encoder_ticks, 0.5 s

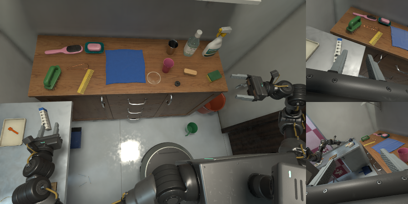R joints 44 43 -12 134 -58 13 -78, 435 -117 334, 17 98 -12, 95 -20 -22, 110. L joints -40 49 77 102 -66 -5 -115, 331 733 152, 85 13 -52, 15 -99 1, 46. Torso joints 732. Camera 163 394 952, 32 -17 -93, -9 -98 15
2551,2541,1908,3568,1390,2194,1165,110,1594,2605,2927,3207,1292,1993,744,46,732

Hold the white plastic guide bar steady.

2550,2541,1908,3567,1390,2195,1165,110,1604,2618,2822,3057,1366,1938,666,46,732
